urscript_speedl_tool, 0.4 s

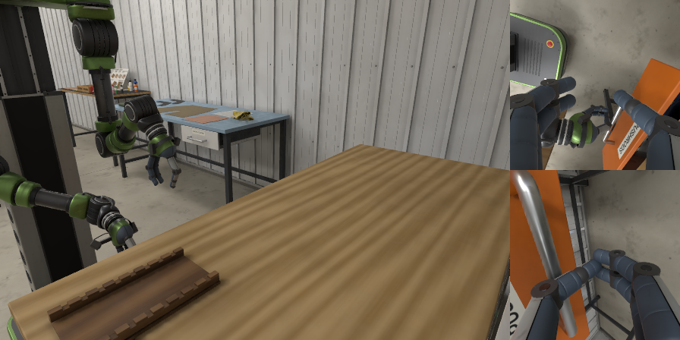R -336 567 758, 50 73 -46, -54 68 50, 0, tips 0 -1 142, 12 7 146, -12 6 146. L -289 376 945, -1 100 0, 86 0 -51, 44, tips 0 31 145, 12 -30 147, -12 -30 146. Base. Camera 1279, 0 34 94, 100 1 0

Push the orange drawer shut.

speedl(in_tool([0.000, -0.035, 0.031, 0.00, 0.00, 0.00]), a=5) # right
rq_move(255) # right
set_thumb([0.000, 0.000, 0.000]) # right
set_index([0.000, 0.000, 0.000]) # right
set_middle([0.000, 0.000, 0.000]) # right
speedl(in_tool([0.000, 0.000, 0.000, 0.00, 0.00, 0.00]), a=5) # left
rq_move(166) # left
set_thumb([0.000, 0.000, 0.000]) # left
set_index([0.000, 0.000, 0.000]) # left
set_middle([0.000, 0.000, 0.000]) # left
set_base([0.000, 0.000, 0.000])
